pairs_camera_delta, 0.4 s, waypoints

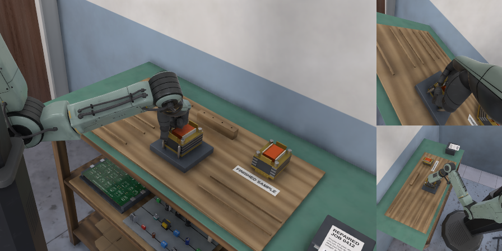R -60 24 1066, -9 80 60, 26 -56 78, 4, tips 23 38 129, 24 71 131, 8 53 89, -14 48 80. Base. Camera 744, 9 -80 -59

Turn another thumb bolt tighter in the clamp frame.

position x=+0 y=+1 z=+0 grip=-4 thumb thumb_x=+1 thumb_y=+17 thumb_z=-9 index index_x=+3 index_y=-15 index_z=-9 middle middle_x=+0 middle_y=+0 middle_z=-4 ring ring_x=+0 ring_y=+0 ring_z=-4 | base forward=+0 left=+0 turn_left=+0.0
